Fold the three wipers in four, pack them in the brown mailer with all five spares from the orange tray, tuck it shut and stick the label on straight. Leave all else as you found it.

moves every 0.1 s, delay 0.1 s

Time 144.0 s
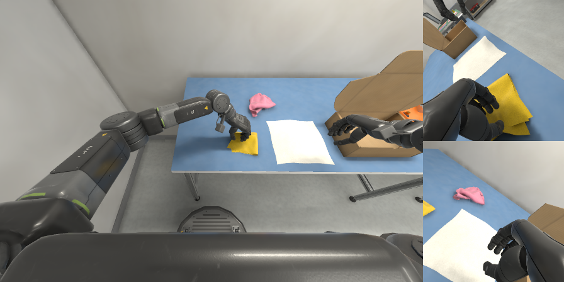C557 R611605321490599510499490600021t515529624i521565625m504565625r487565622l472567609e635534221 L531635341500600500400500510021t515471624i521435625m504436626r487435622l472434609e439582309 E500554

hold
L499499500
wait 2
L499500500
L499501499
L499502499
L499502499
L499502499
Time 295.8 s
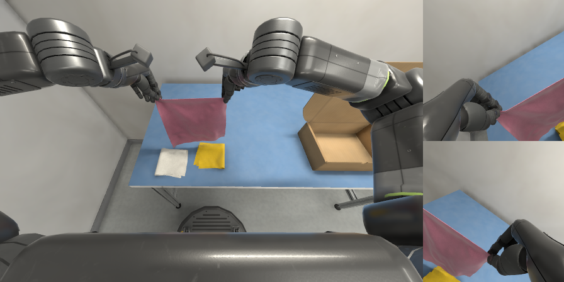C557 R511574336485598509490490599000t512543624i517551625m506545563r490543556l478542551e597550305 L458574335516598510501510400000t517449622i523444627m505459622r487453622l472451610e378530273 E500554

hold
hold
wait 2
B500502500
B499510500
B498523500
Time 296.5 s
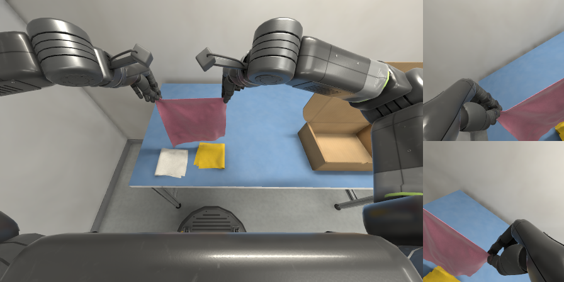C557 R511574336485598509490490599000t512543624i517551625m506545563r490543556l478542551e597551305 L457574335516598510501510400000t517449622i523444627m505459622r487453622l472451610e377530273 E500554

B497536500
B497547500
B496555500
L498500499500501500500 B496557500
L501499499 B496555500
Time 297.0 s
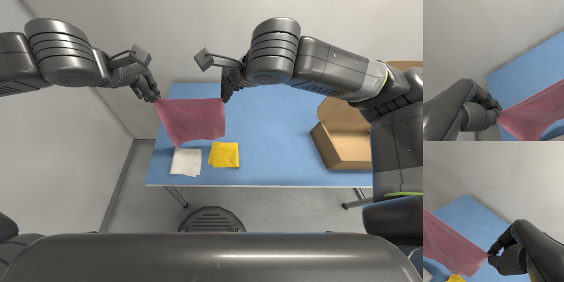C557 R510574336485598509490490599000t511543624i517550625m506545563r490543556l478542551e596550305 L457574335516598510501510401000t517449622i523443627m505459622r487453622l472451610e377530272 E500554

B497550500
B497541500
B498529500
B499514500
hold
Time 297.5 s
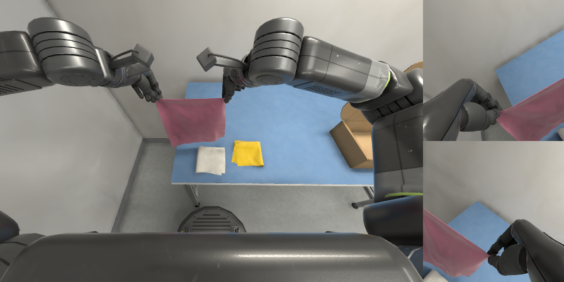C557 R512574336485599509490490599000t511543624i517550625m506545563r490543556l478542551e600551305 L459574335516598510500510400000t517449622i523443627m505459622r487453622l472451610e380530274 E500554

hold
hold
hold
R495499499500500500500
R498499499
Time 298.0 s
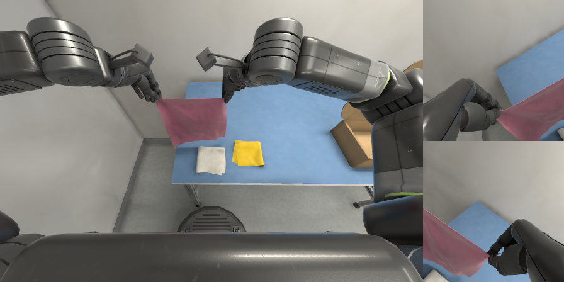C557 R511574336485598509490490599000t511543624i517550625m506545563r490543556l478542551e596551305 L457574335515598510500510400000t517449622i523443627m505459622r487453622l472451610e377530273 E500554

hold
hold
hold
hold
hold
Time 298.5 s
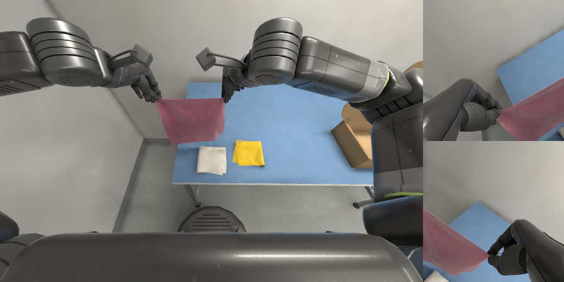C557 R511574336484598509490490599000t511543624i517550625m506545563r490543556l478542551e597551305 L458574335516598510500510400000t517449622i523443627m505459622r487453622l472451610e377530273 E500554

hold
hold
hold
R501499499
hold
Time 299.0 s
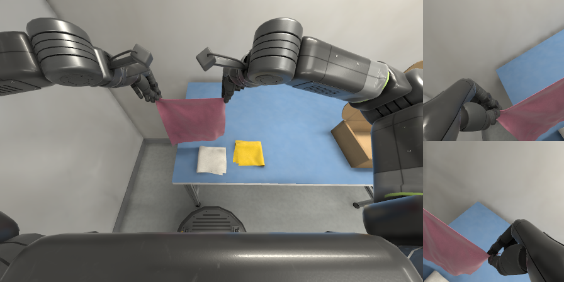C557 R511574336484598509490490599000t511543624i517550625m506545563r490543556l478542551e598551305 L458574335516598510500510400000t517449622i523443627m505459622r487453622l472451610e378530273 E500554

hold
hold
hold
hold
hold
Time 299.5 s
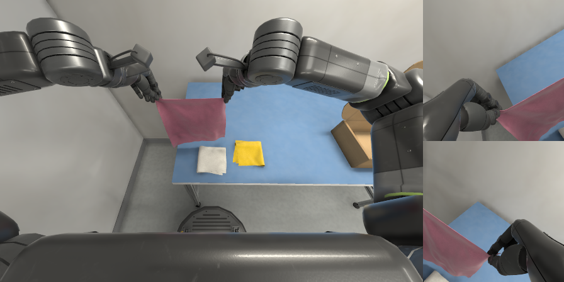C557 R511574336484598509490490599000t511543624i517550625m506545563r490543556l478542551e598551305 L458574335516598510500510400000t517449622i523443627m505459622r487453622l472451610e378530273 E500554

hold
hold
hold
hold
hold
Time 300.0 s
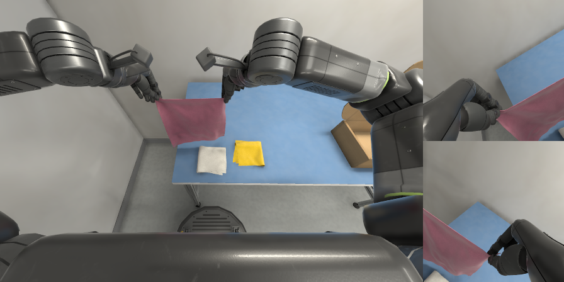C557 R511574336484598509490490599000t511543624i517550625m506545563r490543556l478542551e598551305 L458574335516598510500510400000t517449622i523443627m505459622r487453622l472451610e378530273 E500554

R499502503 L499500503
R497506508 L497502508
R495509512 L496505512
R495510513 L496507513
R496512513 L497508513
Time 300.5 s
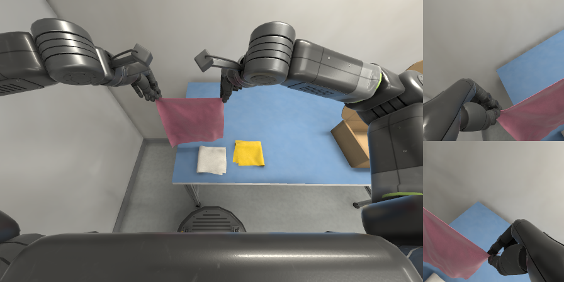C557 R510576339485598508490490599000t511543624i517550625m506545563r490543556l478542551e596552306 L456575338516598510500510400000t517449622i523443627m505459622r487453622l472451610e378531274 E500554

R497514513 L498510513
R498516513 L499512513
R499518512 L499515513
R500521512 L500519512
R501522512 L501522512
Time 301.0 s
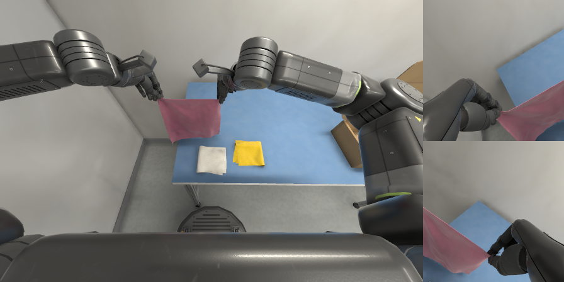C557 R508584345485598508490490599000t510543624i517550625m506545563r490543556l478542551e595557306 L455581345515598510500510400000t517449622i523443627m505459622r487453622l472451610e379534276 E500554

R501519514 L501519514e507504510
R501513518 L501514519
R501509523 L501508524
R501507527e496501502 L501507527
R501508529e494500503 L500507529
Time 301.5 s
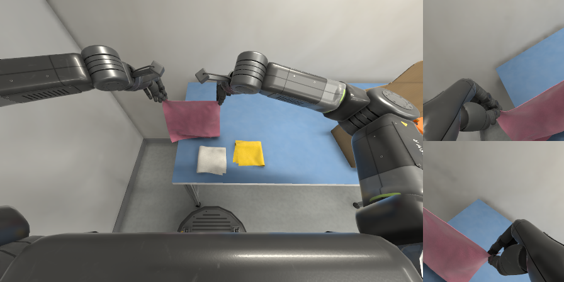C557 R508592354485598508490490599000t510543624i517550625m506545563r490543556l478542551e594562306 L455590354515598509500510400000t517449622i523443627m505459622r487453622l472451610e382536281 E500554

R501507528 L500508529
R501510525 L501510527
R501512523 L501512525501500501500
R501515522 L501515523
R501516521501500501500 L501517522502500500500
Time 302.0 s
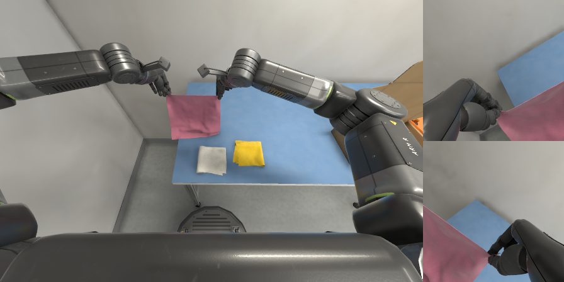C557 R508598368485598508490490599000t510543624i517550625m506545563r490543556l478542551e590563307 L455595368515598509500510400000t517449622i523443627m505459622r487453622l472451610e387538288 E500554

R501517520502500501500 L500518521e511509512
R501518519 L500519520e511507511
R501518518502500500500 L501518519502500500500
R501517517 L501517517
R501518515 L501518515
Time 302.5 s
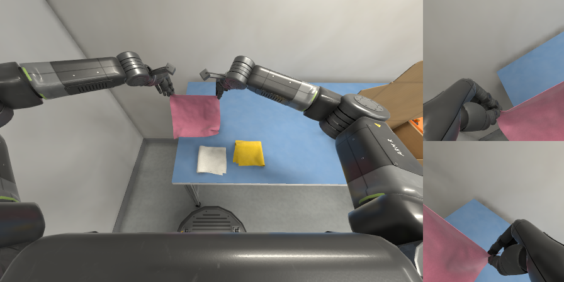C557 R508606378484598510490489599000t510543624i517550625m506545563r490543556l478542551e586567308 L455604379515598511500511401000t517449622i523443627m505459622r487453622l472451610e393542294 E500554

R501517514502501500500 L500517515
R500516513 L501517514502500500500
R500516512e492505501 L500516512
R501515511501500500500e493504501 L501516510502500500500
R501514509502500501500e494505500 L501514509
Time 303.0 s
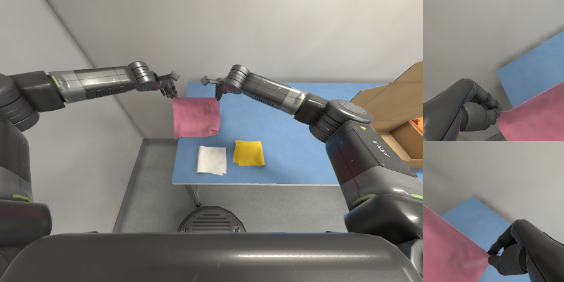C557 R508616386484598511490487599000t510543624i517550625m506545563r490543556l478542551e582571308 L455614387515598513500513401000t517449622i523443627m505459622r487453622l472451610e397548298 E500554

R501513508 L501514508
R501511507 L501510507501500500500
R501507504 L500507503
hold
hold
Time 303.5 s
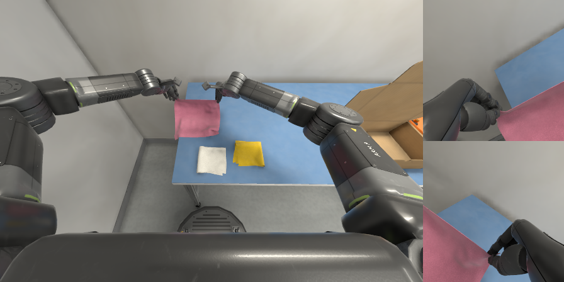C557 R508622390483598513490486598000t510543624i517550625m506545563r490543556l478542551e579574308 L455620391515598514500514401000t517449622i523443627m505459622r487453622l472451610e400552300 E500554

hold
hold
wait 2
L501498500
R501498499
hold
